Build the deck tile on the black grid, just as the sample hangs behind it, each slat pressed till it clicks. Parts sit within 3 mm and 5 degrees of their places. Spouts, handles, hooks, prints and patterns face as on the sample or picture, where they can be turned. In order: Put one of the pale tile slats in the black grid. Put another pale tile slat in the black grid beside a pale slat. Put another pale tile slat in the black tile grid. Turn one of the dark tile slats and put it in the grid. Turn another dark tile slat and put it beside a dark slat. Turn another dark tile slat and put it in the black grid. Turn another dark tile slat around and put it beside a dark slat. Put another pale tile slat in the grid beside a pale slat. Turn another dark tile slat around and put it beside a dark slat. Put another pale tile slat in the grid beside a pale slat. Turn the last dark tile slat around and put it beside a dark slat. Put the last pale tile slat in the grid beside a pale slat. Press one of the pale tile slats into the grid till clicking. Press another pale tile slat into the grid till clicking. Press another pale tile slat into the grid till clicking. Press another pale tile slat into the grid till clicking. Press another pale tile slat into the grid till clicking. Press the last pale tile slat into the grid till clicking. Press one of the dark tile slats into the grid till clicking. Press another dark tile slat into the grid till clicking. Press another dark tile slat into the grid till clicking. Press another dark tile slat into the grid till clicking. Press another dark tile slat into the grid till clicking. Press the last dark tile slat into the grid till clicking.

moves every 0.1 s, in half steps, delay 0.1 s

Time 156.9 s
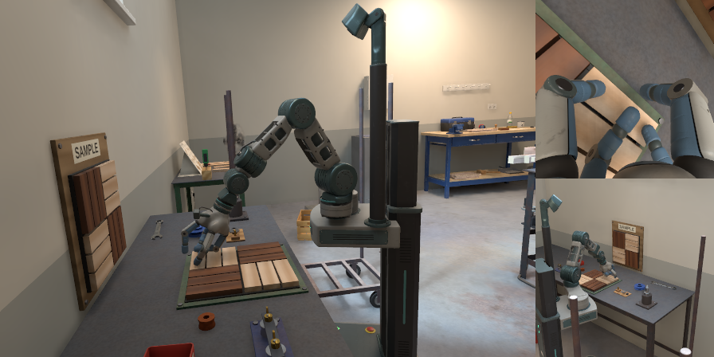C511 R440609506449586492484500599080t500452657i541500658m500550657r513500636e522505529

R504492499t500496503m500497503
R518482487
R535476473t500501498m500501499
R560478459500500497500
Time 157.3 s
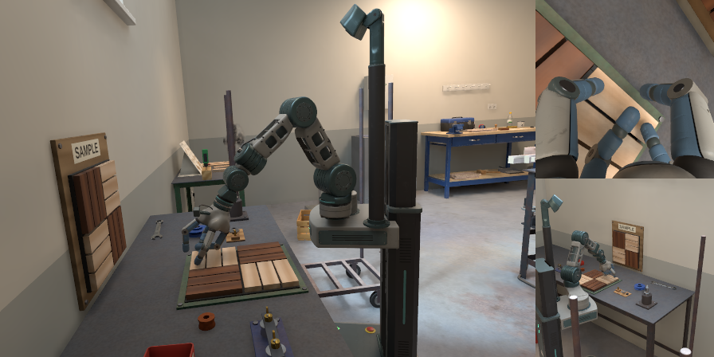C511 R442607504451587492484500599081t500448660i541500658m500548660r513500636e525504529

R572484449502500496500t500502498
R580490442502500496500
R581496441502500496500
R581500441502500496500
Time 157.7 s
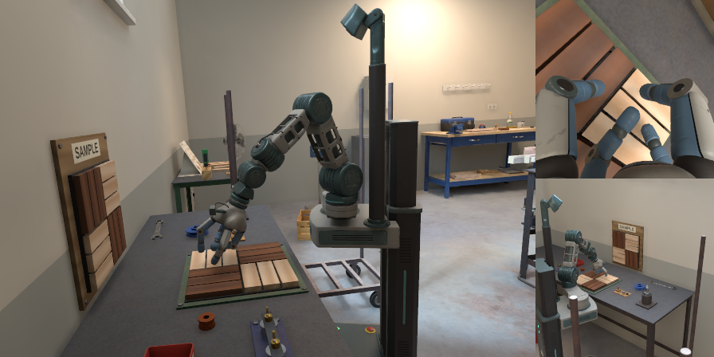C511 R457604493453588492484500599079t500451658i541500658m500549658r513500636e535502526

R584502441500500494500
R582508442
R577514445502500496500
R563518454502500496500
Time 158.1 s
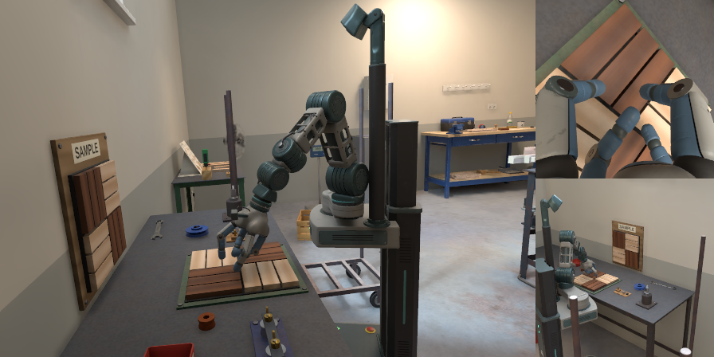C511 R475605481455589493484500599080t500451658i541500658m500550658r513500636e545501521

R544520468
R524524485
R507528496
R500526500
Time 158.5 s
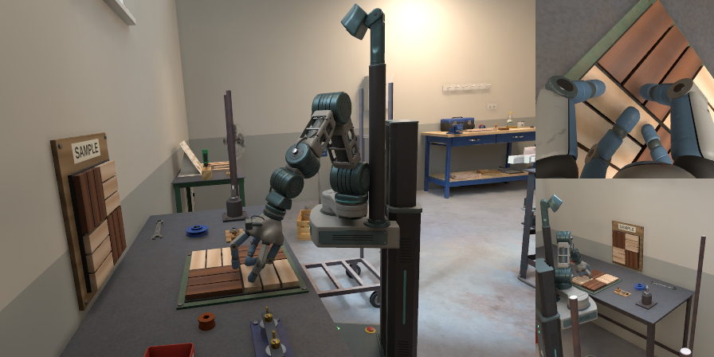C511 R483609475456590493485500599080t500451657i541500658m500550658r513500636e549503517

R498532501t500498501m500499500
R500532500m500498500
Rt500496501m500496501
Rt500495502m500495502
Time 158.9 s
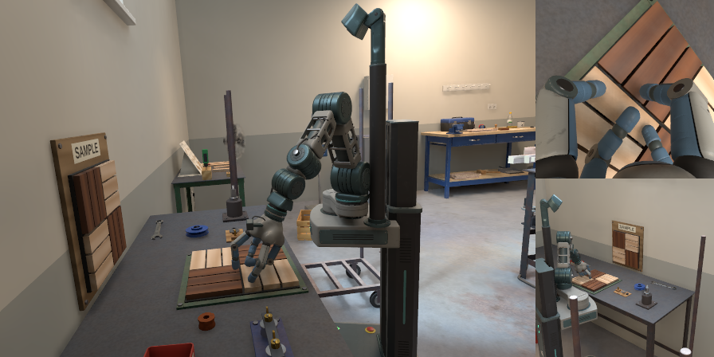C511 R483609475455589493485500599080t500452657i541500658m500551657r513500636e549503516

Rt500494502m500494503
R500528500t500493502m500493503
R496504495500500500500
hold
Rt500503499m500502498
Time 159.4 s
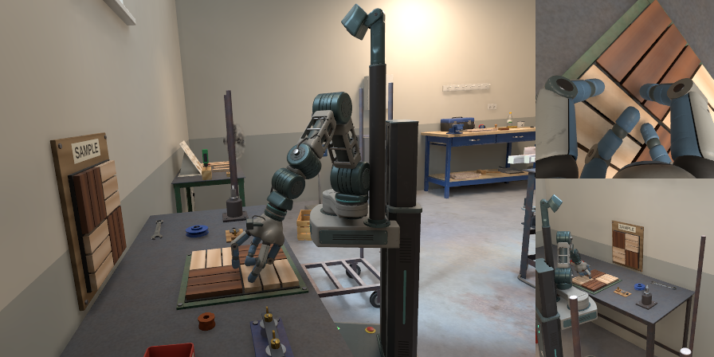C511 R483609475455589494485499599080t500448658i541500658m500548659r513500636e549503516

Rt500508497m500507497
Rt500512496m500508497
R500502503t500511496m500508496
R501498504t500504499m500506498
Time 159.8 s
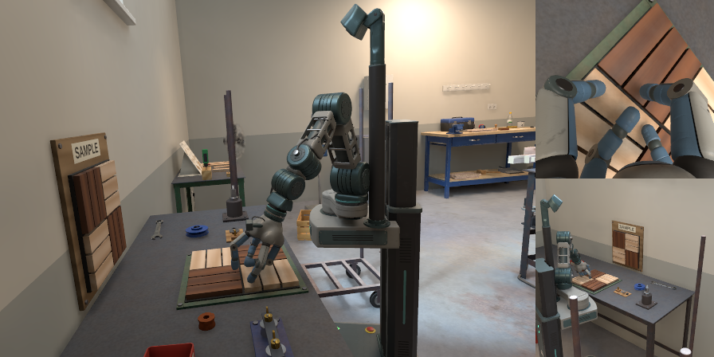C511 R482609474455589493485500599078t500454656i541500658m500550657r513500636e549503516

R510492505t500496502m500501500
R532490507500500497500t500492503m500495502
R550492509500498497500
R557500511500498497500m500495502e526486518
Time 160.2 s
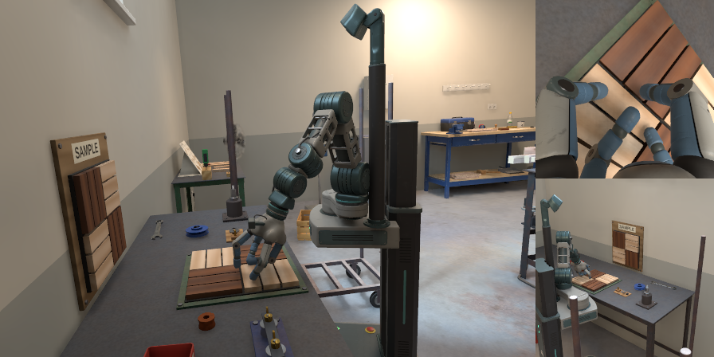C511 R485608475456589493485500599081t500454657i541500658m500554656r513500636e551502518

R548510509500500497500
R525522505
R508528501t500499500
R506532500
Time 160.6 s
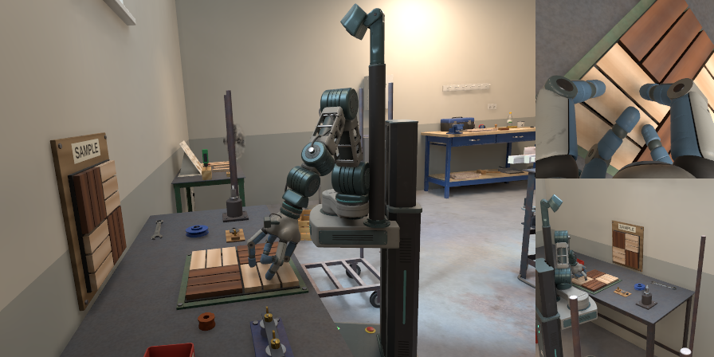C511 R494609477456590492484501599080t500451657i541500658m500550657r513500636e556500520

R506534500t500498501m500498501
R506534500t500497502m500498502
R506528500t500496503m500496503
R504508502m500494503
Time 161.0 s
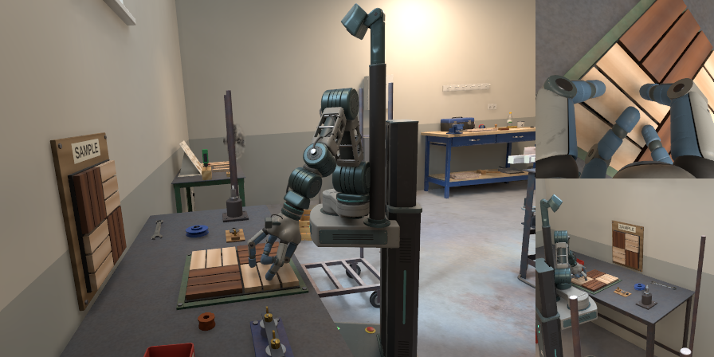C511 R494609477455589492484500599080t500452657i541500658m500550657r513500636e556500519

R513496502t500495503m500494503
R534492503
R501500502500500500500t500503497m500503497
R482502500t500504497
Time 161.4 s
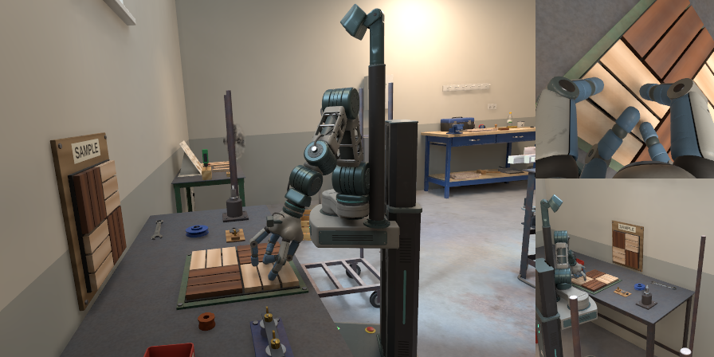C511 R497608477457590493484500599079t500447660i541500658m500545660r513500636e558500521

Rm500504498
hold
hold
hold
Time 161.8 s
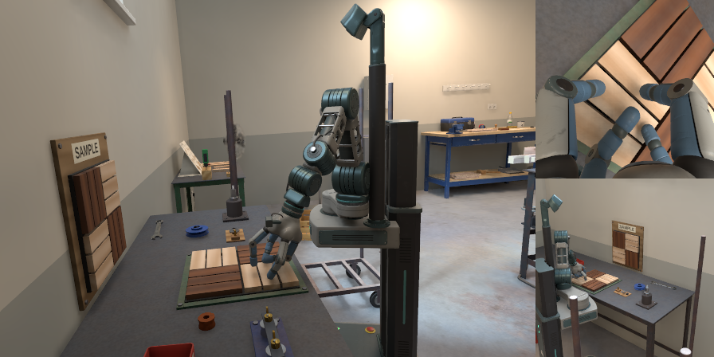C511 R495609477457590493484500599079t500451657i541500658m500549657r513500636e556500520

hold
Re493498504
hold
Re490498503
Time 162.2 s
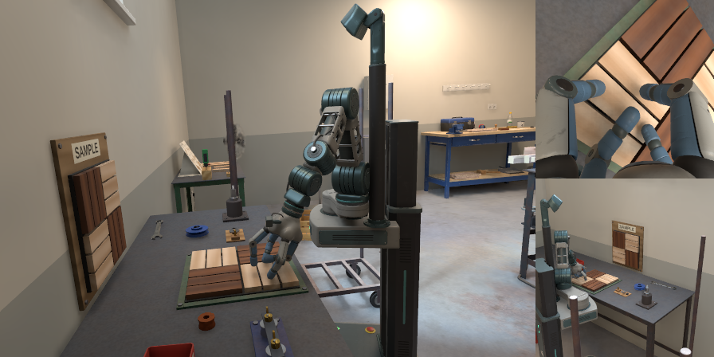C511 R495609477457590493484500599080t500451657i541500658m500550657r513500636e556500521

hold
hold
hold
hold
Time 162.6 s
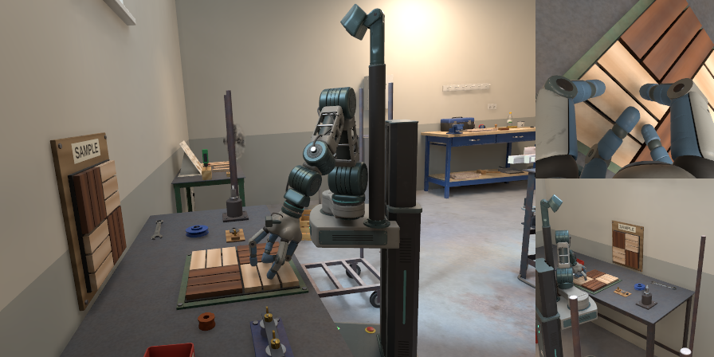C511 R495609477457590493484500599080t500451657i541500658m500550657r513500636e555499521

R500498500
R503496500
R523492502502500490500
R542492506503500479500
R552496508505500475500
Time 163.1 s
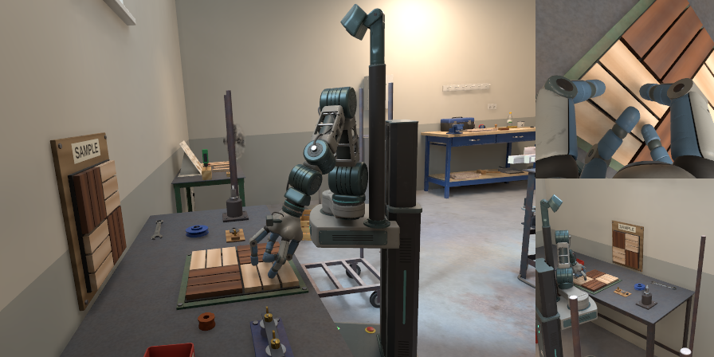C511 R497608477459591494484500599080t500451657i541500658m500550657r513500636e555499522

R549504508505500475500
R531516502504500483500
R510524502
R501524502
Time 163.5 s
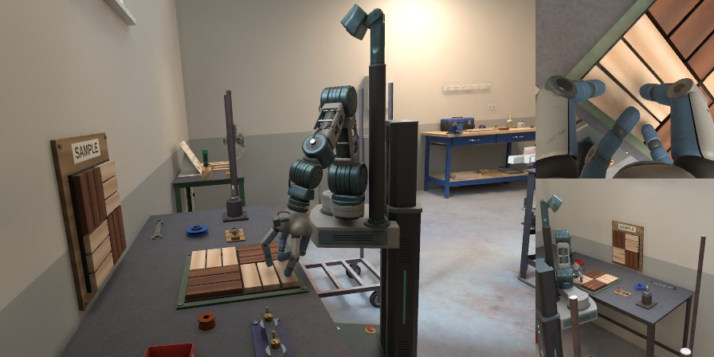C511 R507609479473596496484500599080t500451657i541500658m500550657r513500636e556498524

R501526502t500498501
R501528502500500497500t500497502m500498501
R501524502m500497502
R501508502t500495503m500495503
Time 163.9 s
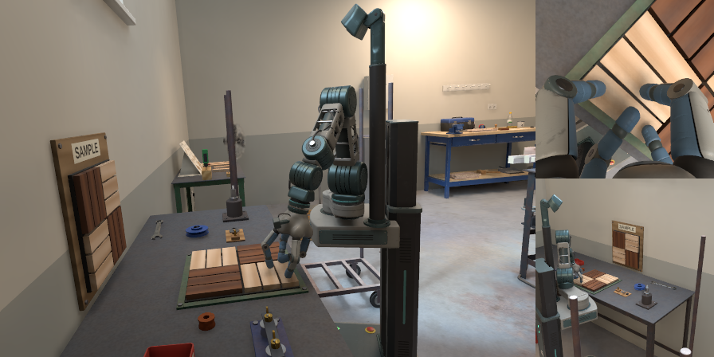C511 R507609478473596495484500599080t500452657i541500658m500551656r513500636e555498524

R500492503502500499500t500494503m500494504
R493482519501492502500
R484478537500482503500t500502498m500502498
R481482543498472504500
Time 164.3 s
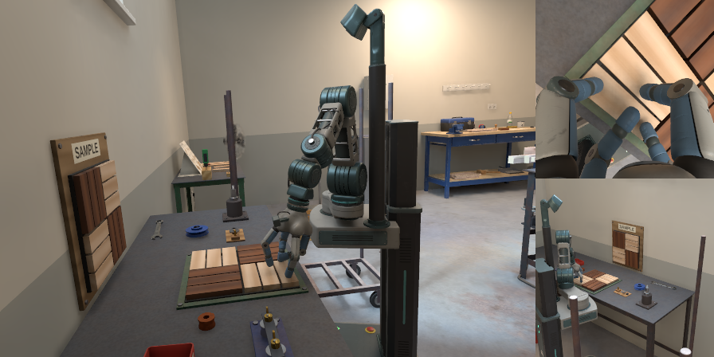C511 R507608480474596496481500598080t500446660i541500658m500546660r513500636e556498527

R481490540497466505500
R484494537498462507500
R483494538498462507500e514496535
R483496538497462505500e519498526
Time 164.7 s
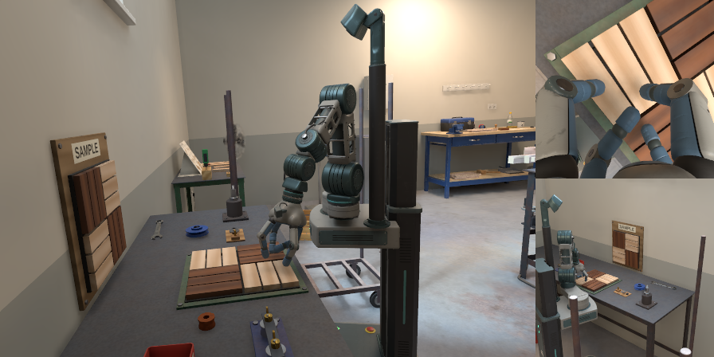C511 R503605488472595487459500591080t500450658i541500658m500549657r513500636e558496537

R484498537497462505500e518500518
R484500537497462505500e518500508
R483500538495462504500e513500497
R486500539495462504500e502500493
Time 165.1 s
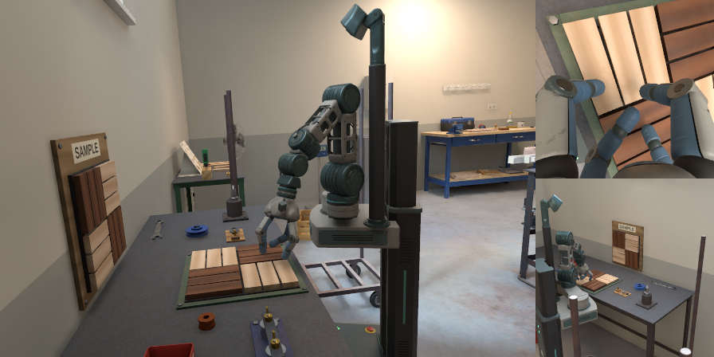C511 R499604496473594477435500576080t500450657i541500658m500549657r513500636e562495541

R483500538495462504500e489500496
R481500540495462504500e477500498
R481500540495462504500e469502500
R483500538495462504500e461502504
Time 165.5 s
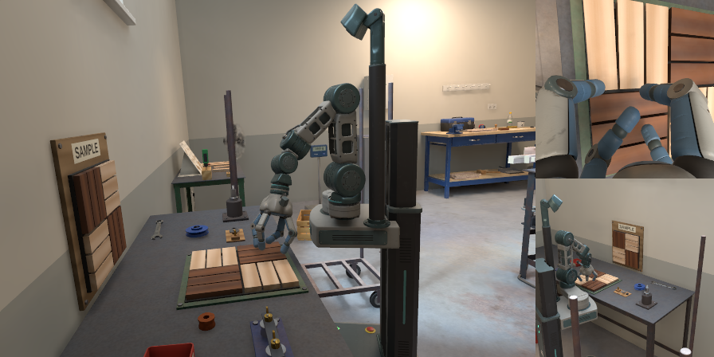C511 R496604504478592467417500555080t500450657i541500658m500549657r513500636e561495540

R483502538494462502500e454504508
R480502538496462501500e447506512
R482504537496462501500e445508516
R482504537493462501500e446510523
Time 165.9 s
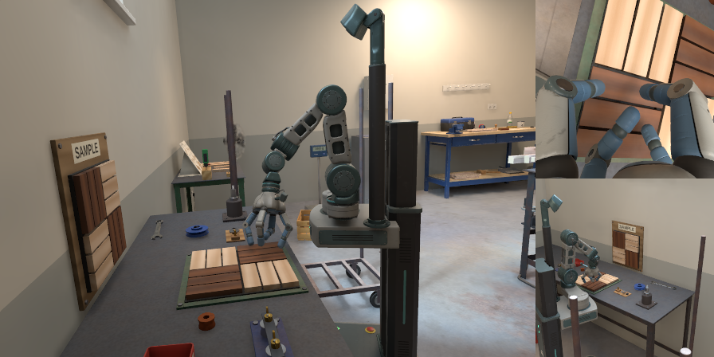C511 R493604512487590459405500530080t500450657i541500658m500549657r513500636e551496542

R483506538493462501500e443512525
R483508538494462500500e437514528
R480510538494462500500
R479516540494468500500
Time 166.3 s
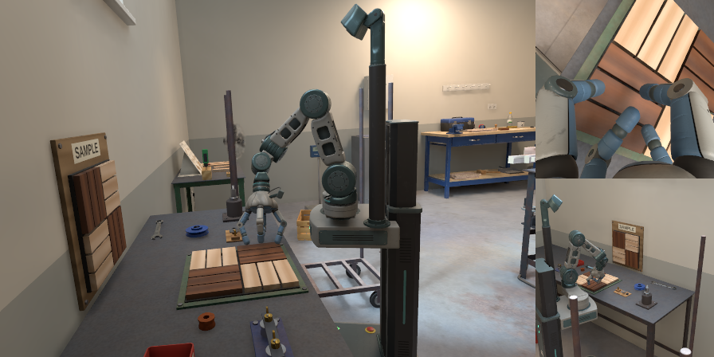C511 R490605519499588452400500502080t500450657i541500658m500549657r513500636e539499547

R483518538497478500500
R490522525499488498500
R497524508500496500500
R500522500
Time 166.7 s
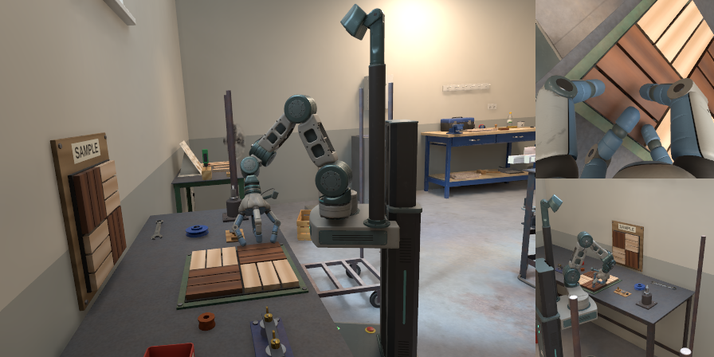C511 R486609527508587451401500484080t500450657i541500658m500550657r513500636e528502552

R501522502m500500501
R500522500m500499502
R500520500t500499502m500498502
R500506500t500499503m500497503
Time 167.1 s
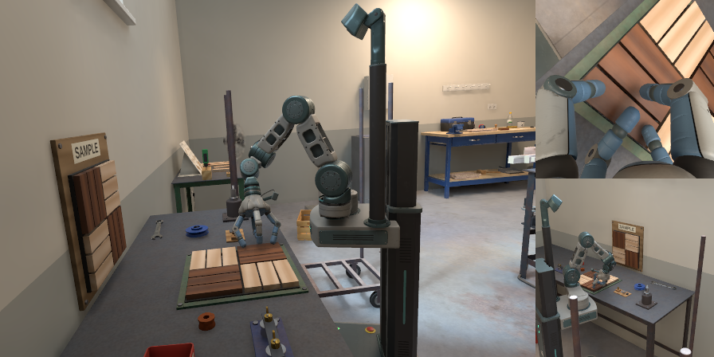C511 R486609527508586450401500484080t500451657i541500658m500550657r513500636e527502553

R500492500t500498503m500496503
R500490500
R502494499t500500498m500501498
hold
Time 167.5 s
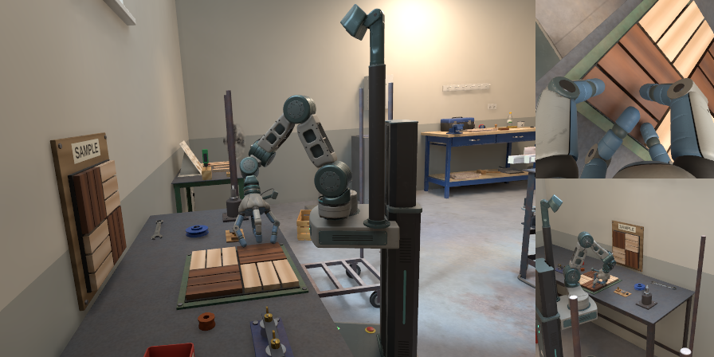C511 R486608527508587451401500484079t500449660i541500658m500547660r513500636e528502552

hold
R503496476
R509494452
R512498440
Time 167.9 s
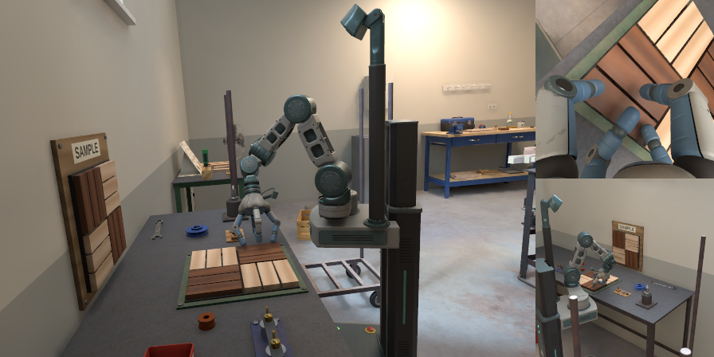C511 R486608525508587451401500484080t500450657i541500658m500549657r513500636e529501552

R508506445
R504516468
R502522487
R500520500
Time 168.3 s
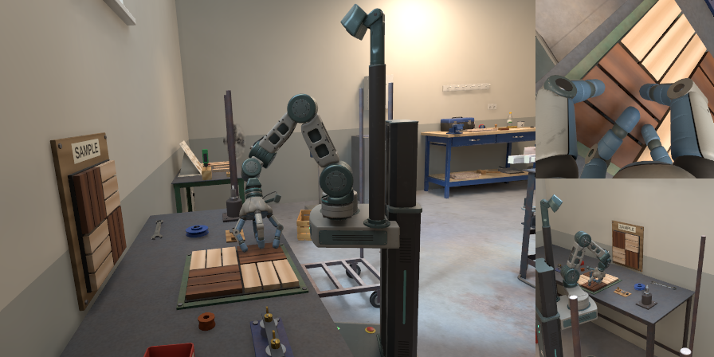C511 R488609515508587451401500484080t500450657i541500658m500549657r513500636e530501547

R500524500t500501501m500500501
Rt500501502
R500520500m500499503
R500506500t500501503
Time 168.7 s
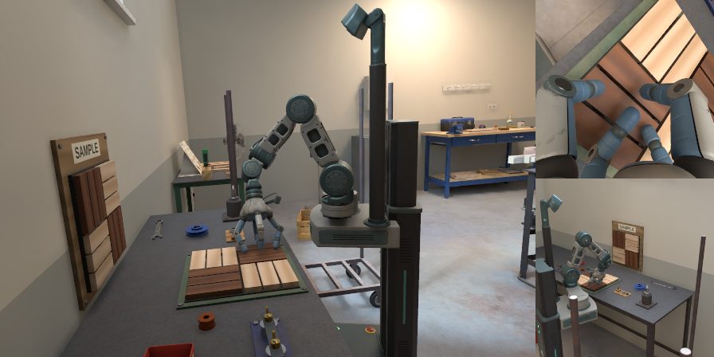C511 R488609515508586450401500484080t500451657i541500658m500550657r513500636e529502548

R500492494m500498503
R505488475m500498501
R508488454t500499498m500500498
R510498444
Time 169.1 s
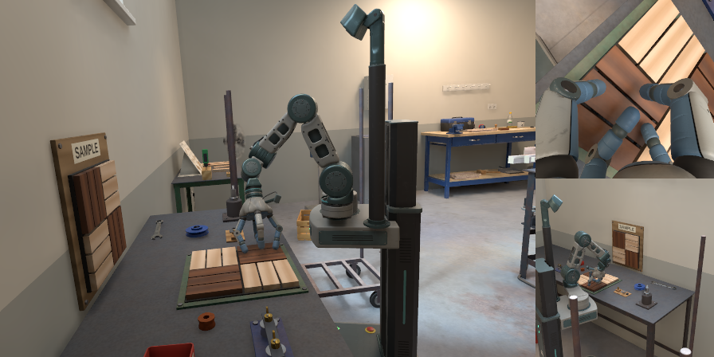C511 R489608513508587451401500484078t500451660i541500658m500549660r513500636e531501547

R510506447t500499498
R505514466
R501520489
R500522500
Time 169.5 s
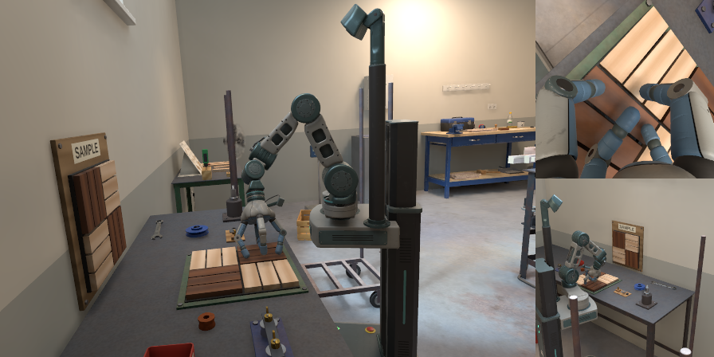C511 R490609502508587451401500484079t500450658i541500658m500549657r513500636e531501543

R500524503m500501501
Rt500500501m500501501
R500520500t500500502m500501502
R500506500t500500503
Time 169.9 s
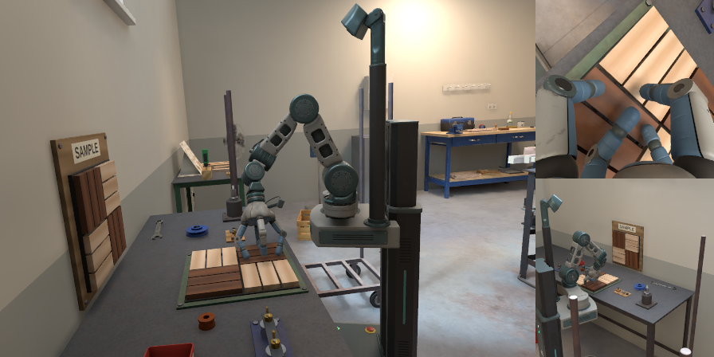C511 R490609502508586450401500484080t500451657i541500658m500549657r513500636e530502543

R496492498m500501503
R484484490
R466480482t500500498m500500499
R443482470m500499498
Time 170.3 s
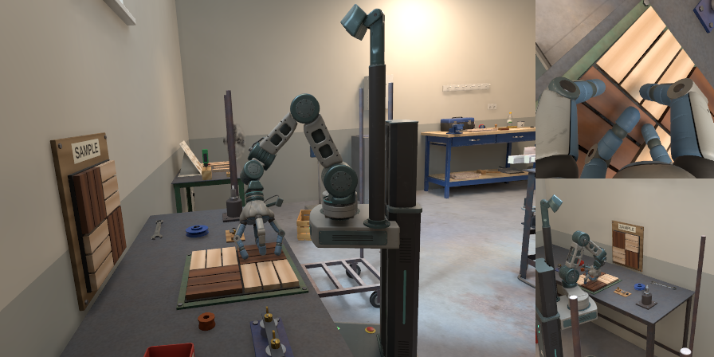C511 R489608501508587451401500484081t500451660i541500658m500550659r513500636e531501542

R424488460
R417492455
R415498457
R417506458
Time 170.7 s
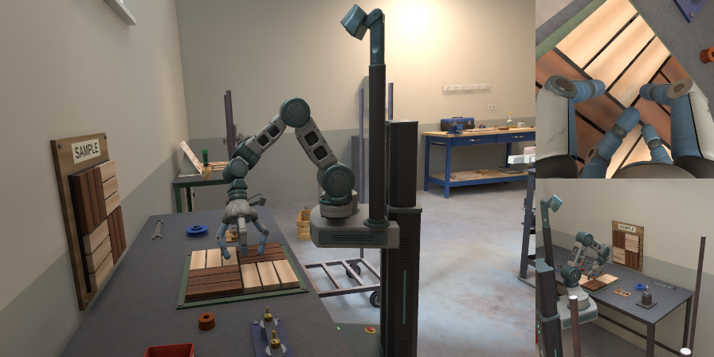C511 R474605494508587451401500484080t500451657i541500658m500549658r513500636e521505540

R419512458e436544484
R436514465
R455518475
R475522490
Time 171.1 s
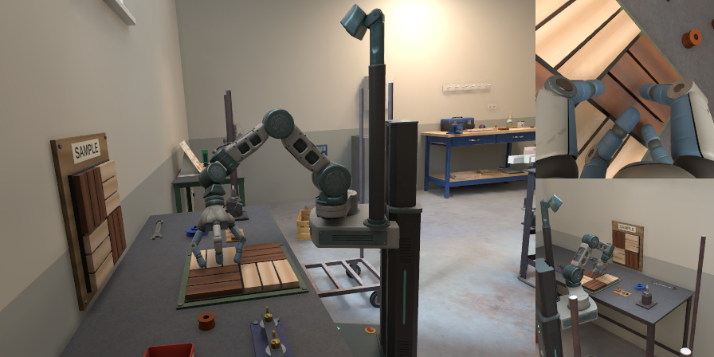C511 R458607485509587451401501484080t500451657i541500658m500549658r513500636e507513537

R490526498
R500526500
R500530500t500502501m500502501
R500530500m500502501
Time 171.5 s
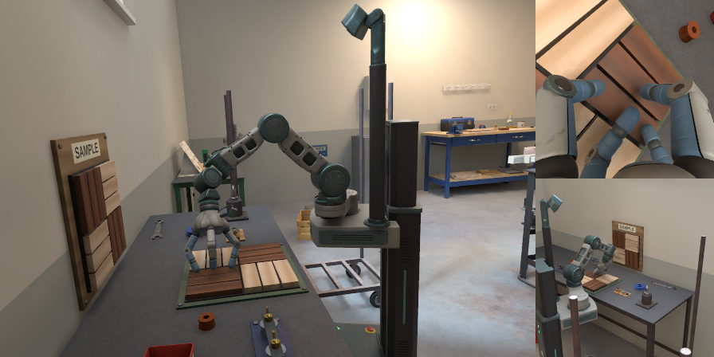C511 R455609484508586450401500484080t500450657i541500658m500549657r513500636e503516536

R500526500t500502503m500503502
R500510500t500503503
R500494494m500503503
R505488475t500501501
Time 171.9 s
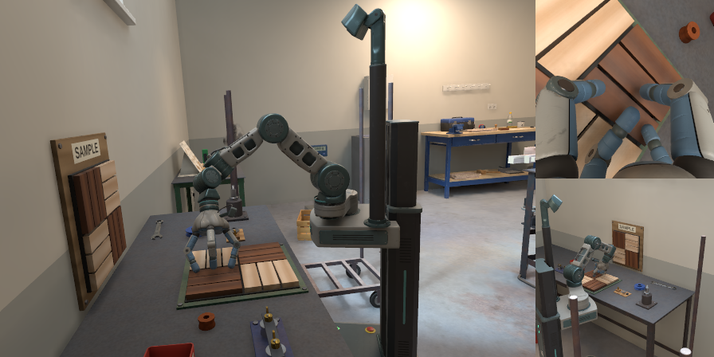C511 R455609484509586450401501483079t500451659i541500658m500550658r513500636e503516537

R509488452t500499498m500499499
R510496444
R508504448
R505504466
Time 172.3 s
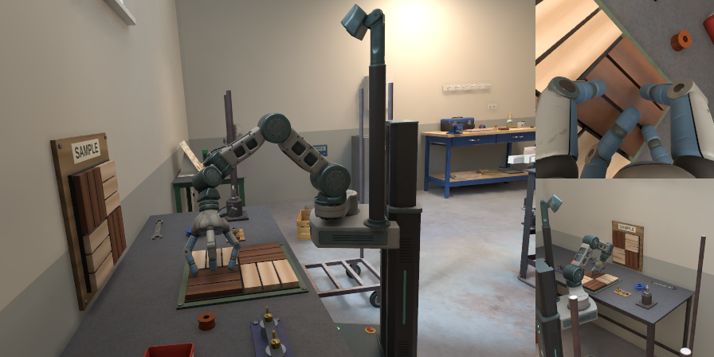C511 R456608476508587451401500484079t500452658i541500658m500550658r513500636e504516533

hold
hold
hold
R500514500
